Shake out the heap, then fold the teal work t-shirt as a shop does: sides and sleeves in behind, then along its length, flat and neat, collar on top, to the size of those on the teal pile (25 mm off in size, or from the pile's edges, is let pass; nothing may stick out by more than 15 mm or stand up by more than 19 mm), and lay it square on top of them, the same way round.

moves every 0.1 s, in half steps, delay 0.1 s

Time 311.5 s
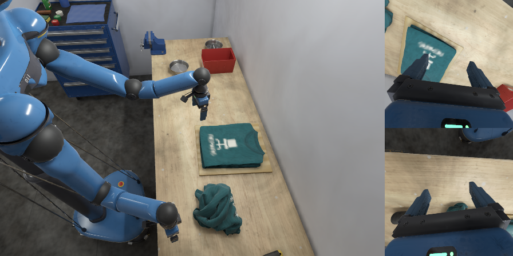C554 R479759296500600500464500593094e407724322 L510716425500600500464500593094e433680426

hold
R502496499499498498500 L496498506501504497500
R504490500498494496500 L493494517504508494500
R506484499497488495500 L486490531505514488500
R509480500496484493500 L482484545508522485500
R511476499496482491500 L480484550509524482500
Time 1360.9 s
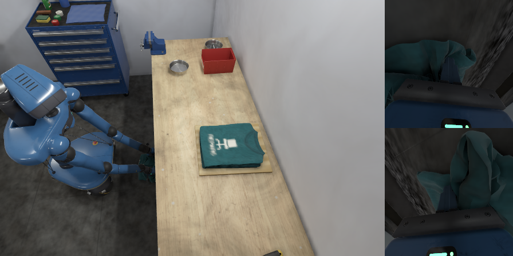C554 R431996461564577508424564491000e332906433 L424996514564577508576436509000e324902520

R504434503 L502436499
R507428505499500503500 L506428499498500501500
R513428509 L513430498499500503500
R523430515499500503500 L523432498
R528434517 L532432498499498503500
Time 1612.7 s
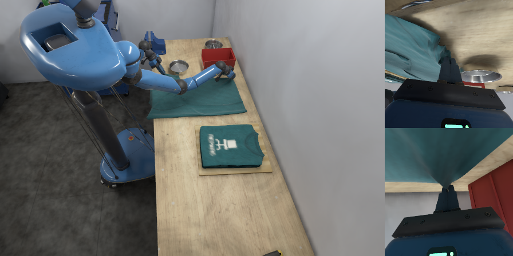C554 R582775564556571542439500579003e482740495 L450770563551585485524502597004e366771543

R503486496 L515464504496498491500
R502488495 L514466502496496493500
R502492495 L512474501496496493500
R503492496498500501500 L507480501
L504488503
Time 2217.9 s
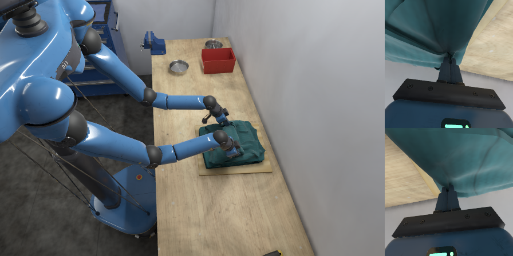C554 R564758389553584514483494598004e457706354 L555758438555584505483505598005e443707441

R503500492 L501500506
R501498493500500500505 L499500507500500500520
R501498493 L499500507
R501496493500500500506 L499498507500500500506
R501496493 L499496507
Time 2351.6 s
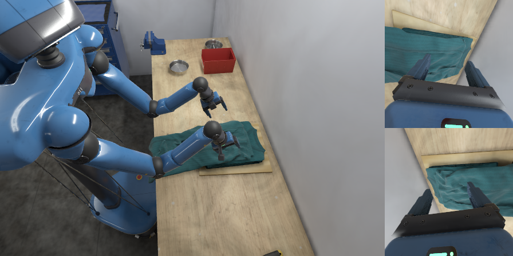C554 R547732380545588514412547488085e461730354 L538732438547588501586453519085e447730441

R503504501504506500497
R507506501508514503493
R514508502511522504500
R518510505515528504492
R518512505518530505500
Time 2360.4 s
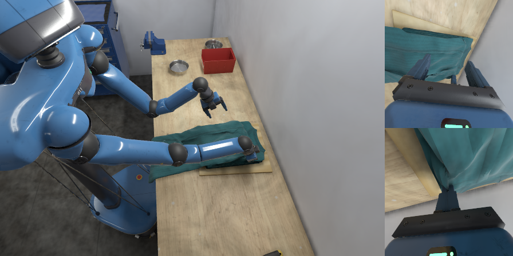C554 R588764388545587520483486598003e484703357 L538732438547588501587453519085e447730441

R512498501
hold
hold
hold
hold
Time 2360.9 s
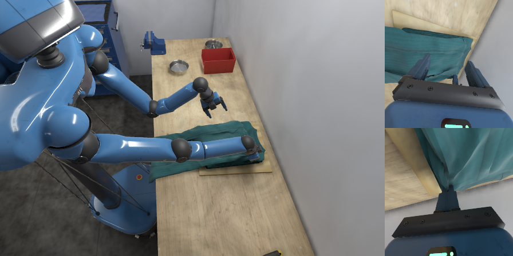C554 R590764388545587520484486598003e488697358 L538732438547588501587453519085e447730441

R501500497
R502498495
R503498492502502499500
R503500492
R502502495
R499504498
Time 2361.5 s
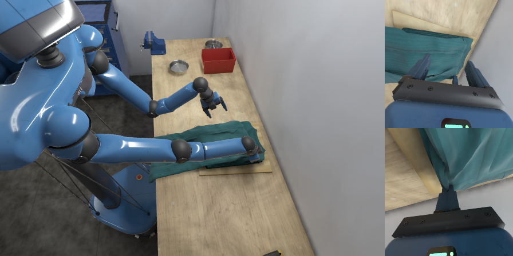C554 R591764387546587520484486598003e488697357 L538732438547588501587453519085e447730441

R497506499
R499506498500498500510
R499504498500500500507
R499500498500500500500
hold
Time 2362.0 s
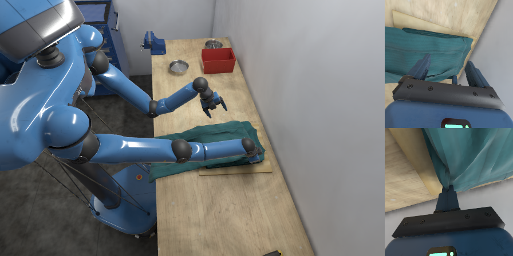C554 R591766386546587520484486598003e488697356 L538732438547588501587453519085e447730441

hold
R500500500
R500500500500500500497
hold
R500498500500500500505
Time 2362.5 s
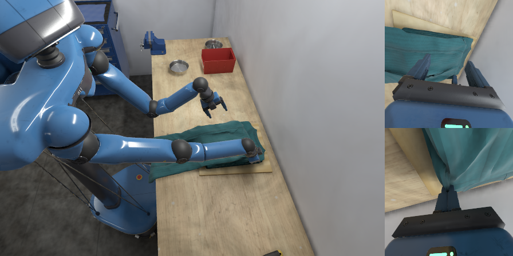C554 R591766386546587520484486598005e488697356 L538732438547588501587453519085e447730441

hold
hold
hold
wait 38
R500500500500500500509
hold
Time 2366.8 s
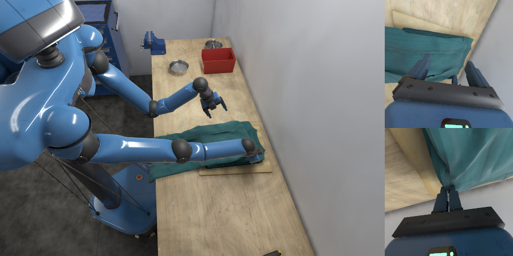C554 R591766386546587520484486598010e488697356 L538732438547588501587453519085e447730441

hold
hold
hold
hold
R499498498500500500505
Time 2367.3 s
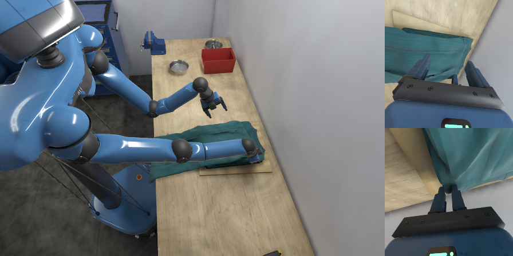C554 R591766386546587520484486598019e488696356 L538732438547588501587453519085e447730441

hold
R499496498500500500505
R499496498
R499496498
R499498498
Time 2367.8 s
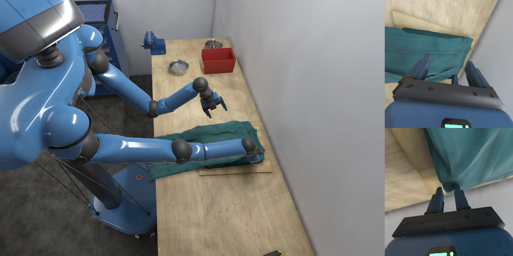C554 R591765386546587520484486598029e488697356 L538732438547588501587453519085e447730441

hold
hold
hold
R497484499
R496468497499498498506
R491456495496494497500
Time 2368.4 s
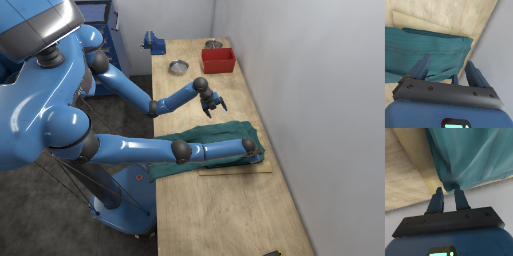C554 R591764386545587520484486598029e487699356 L538732438547588501587454519085e447730441

R483448497491486495511
R472446498488478493500
R465452497485472492516
R462462496485470492500
R465472497483470493521
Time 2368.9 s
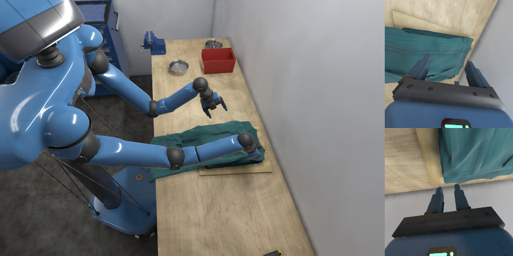C554 R584749384547586520465497594032e479712354 L538732438547588501587454519085e447730441

R468478498483470493500
R470480499481470494504
R472484498481472494500
R472486498482472495504
R472488498482470495500
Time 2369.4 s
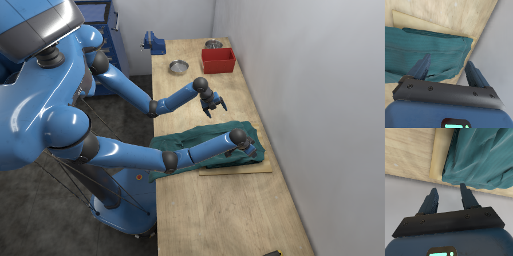C554 R576744384548586519443514581054e474718354 L538732438547588501587454519085e447730441

R474486497483470493505
R474488497483472493500
R474488497482472495504
R474488497482472495500
R477486498483472493504
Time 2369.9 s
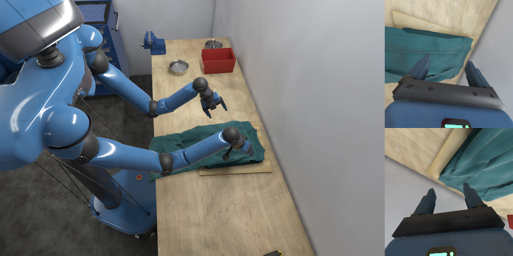C554 R569741383548586518425529559067e470722354 L538732438547588501587453519085e447730441

R477488498481470494500
R477488498482470495504
R479486499482472495500
R479488499482472495504
R479488497482472495500
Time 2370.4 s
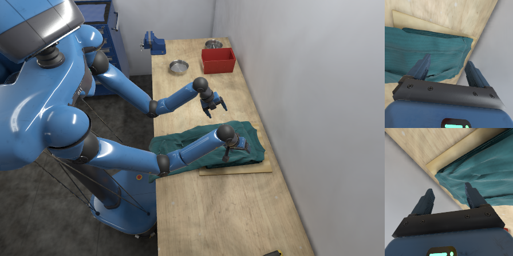C554 R563737382548586516414542530075e467725354 L538732438547588501587453519085e447730441

R479488497482472495504
R480488496482472495500
R483488497484472494500
R486490498487476495500
R489494501489484496500
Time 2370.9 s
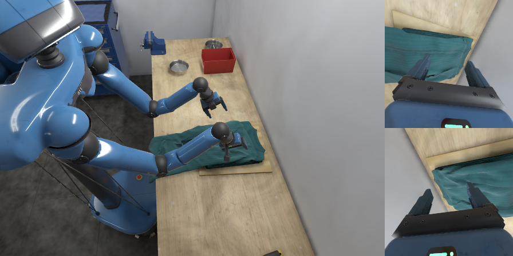C554 R557734381548586515413549498083e465727354 L538732438547588501587453519085e447730441

R494498501495492498500
R498500501498498501503
R500498500500500500500
R500498500
hold
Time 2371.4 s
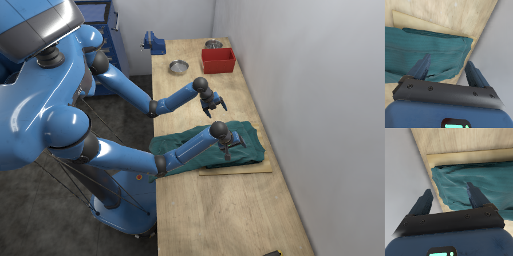C554 R556733381548586514414550489083e464727354 L538732438547588501587453519085e447730441

hold
hold
hold
R502512504499500503486
R505524506496500506460
R507538510495500509500
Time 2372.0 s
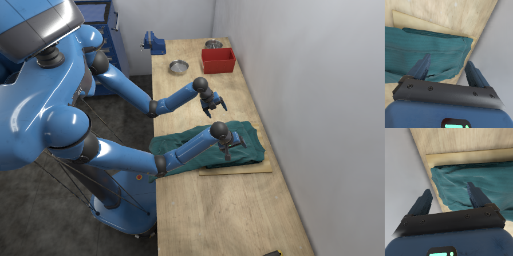C554 R556735382547587514413549489086e464727354 L538732438547588501587453519085e447730441

R508548512495500512460
R507554510495500513460
R506554508495498513460
R503554505497498508463
R502554504497500504460
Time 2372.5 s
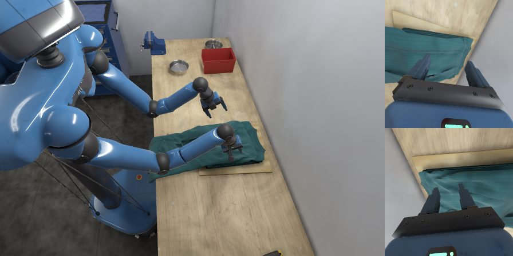C554 R558750385537593510408538486036e466725356 L538732438547588501587453519085e447730441

R499554503498500501464
R500550504
R500542504
R499530503
R498516501
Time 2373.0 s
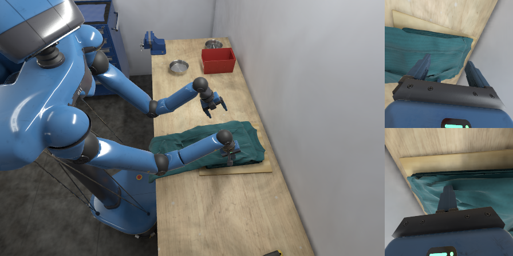C554 R559762386536593509408537486000e464727356 L538732438547588501587453519085e447730441

hold
hold
hold
R500500504
R500500509
R498498514
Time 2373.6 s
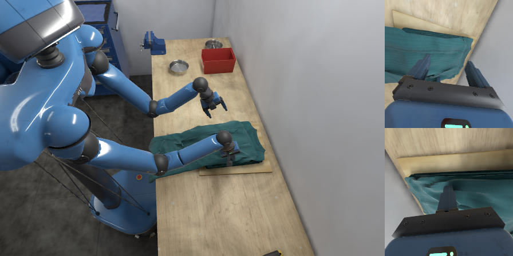C554 R558764386536593509408537486000e463727356 L538732438547588501587453519085e447730441

R497498517
R498500519502500499500
R498500519
R498502519
R498500519
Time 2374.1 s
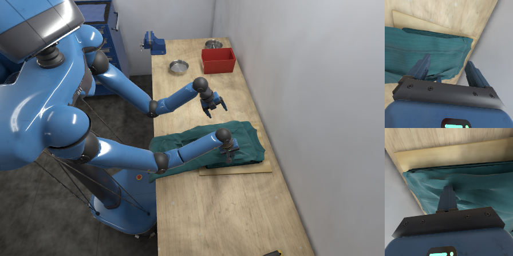C554 R558764391536593510408538486000e463727358 L538732438547588501587453519085e447730441

R496500520
R498500519
R498498514
R498498510
hold
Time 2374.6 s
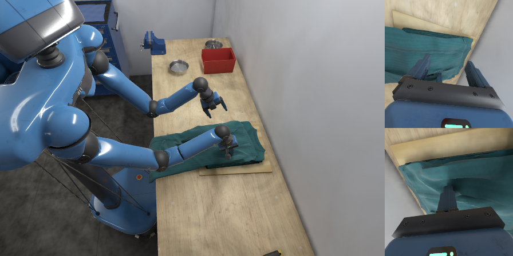C554 R557764395537593510408538486000e463726360 L538732438547588501587453519085e447730441

R501500502
hold
hold
R496498495
R494500492
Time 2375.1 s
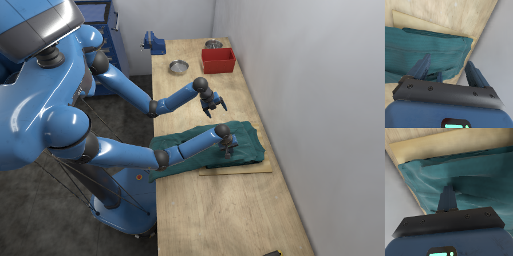C554 R558764396537593510408538486000e464725360 L538732438547588501587453519085e447730441

R491502491
R488502490
R488506490498502501500
R490508494
R492508497500500500500
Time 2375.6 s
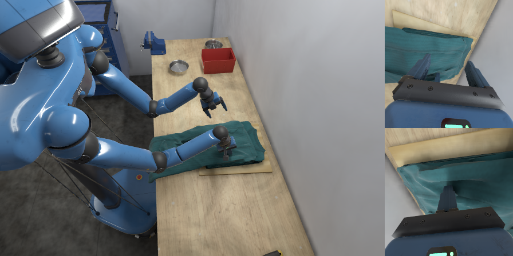C554 R555765394536593509408537486000e461728359 L538732438547588501587453519085e447730441

R495510498
hold
hold
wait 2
R499502503
R498502505
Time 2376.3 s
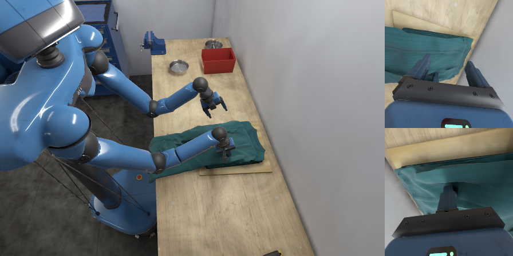C554 R554766393537593509408538486000e460729359 L538732438547588501587453519085e447730441

R497502508
R496502511
R498504514
R498504514
R498504514
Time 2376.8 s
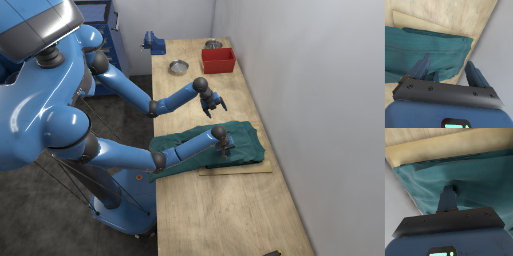C554 R554766395537593509408538486000e460728359 L537732437547588501587453518085e447730441

R498504514
R499504512
R500504509501498502500
R499504507
hold
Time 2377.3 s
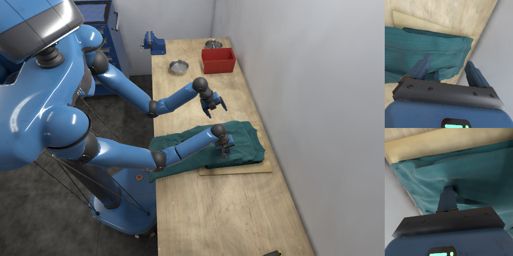C554 R553766397536593509408537486000e461728361 L537732437547588501587453518085e447730441

hold
R501504502502500499500
R502504499
R502504495
R502504490
R503504488
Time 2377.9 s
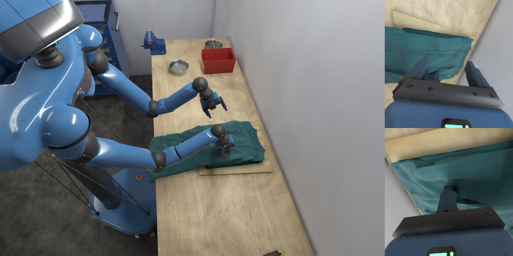C554 R554766397537593510409538486000e460728360 L537732438547588501587453519085e447730441

R504504485
R503504483
R503504483
R501504484
R501504484
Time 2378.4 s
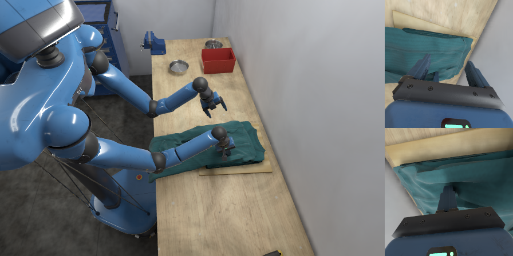C554 R554766394537593510409538486000e460729359 L537732438547588501587453519085e447730441

R502504486
R502504490
R501504493
hold
hold
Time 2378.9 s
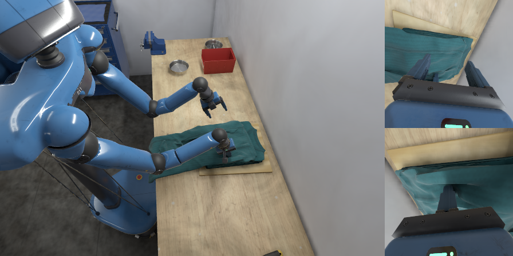C554 R554766392537593510409538486000e460729358 L537732438547588501587453519085e447730441

hold
R502492495
R501478493500502500510
R502460490500502500508
R499450489498500501521
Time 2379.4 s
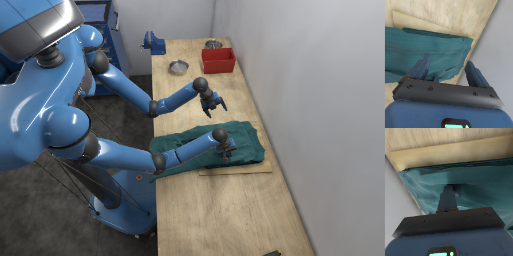C554 R554763391537593510408538487000e460729357 L538732438547588501587454518085e447730441

R493446486
R489446483500500500527
R486448480
R483450479500500500536
R485450478503500496500
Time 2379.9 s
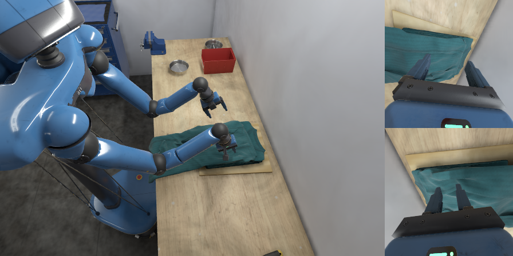C554 R552749386537593509408538486041e462728357 L538732438547588501587453519085e447730441

R486448480504500494526
R486450480505500491500
R487452482505500491515
R488460484505502491500
R492472488
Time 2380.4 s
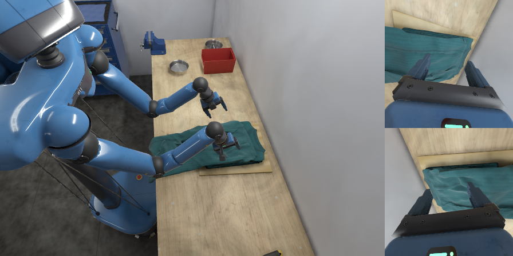C554 R548735381543589513411545488085e461729354 L538732438547588501587453519085e447730441

R495486494501500497500
hold
hold
hold
B497500500
B487500500
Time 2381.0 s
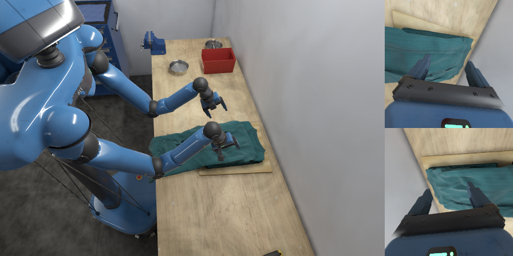C554 R547732379545588514412547489085e460730353 L538732438547588501587454519085e447730441

B472499501
B459498501
B449498501
R488490497 B443499501
B441498501
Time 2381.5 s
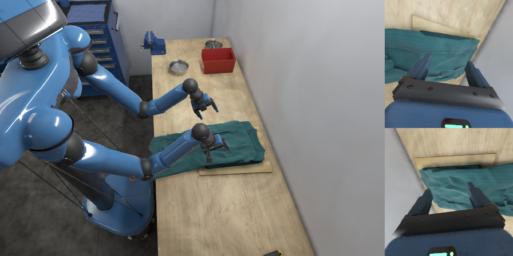C554 R531733377545588514412546488085e444730350 L522733435547588501587454519085e431730438

B444498501
B449498501
B458499501
B470499501
B484500500
